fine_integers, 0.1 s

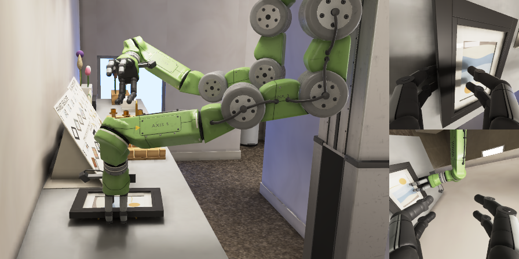R 532 -175 341, 18 90 -39, 23 34 91, 79, tips 18 -47 147, 18 47 147, -18 47 147, -18 -47 147. L 534 -6 33, -1 -41 -91, -1 -91 41, 53, tips 18 33 147, 18 -36 146, -18 -37 147, -18 33 147. Base. Camera 489 1090 510, -14 -96 -23, -99 13 4
53248,-17511,34145,4554,25537,17263,7852,1834,-4740,14693,1842,4712,14696,-1842,4720,14695,-1842,-4731,14671,53358,-579,3255,27187,-147,-49,5309,1826,3288,14655,1842,-3622,14627,-1842,-3718,14655,-1842,3296,14684,0,0,0

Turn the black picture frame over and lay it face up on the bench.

53237,-17521,34147,4546,25530,17267,7884,1835,-4767,14693,1842,4752,14695,-1842,4760,14694,-1842,-4771,14669,53385,299,2787,27964,-105,18,5048,1826,3492,14653,1842,-3243,14620,-1842,-3616,14655,-1842,3513,14686,-2,8,2
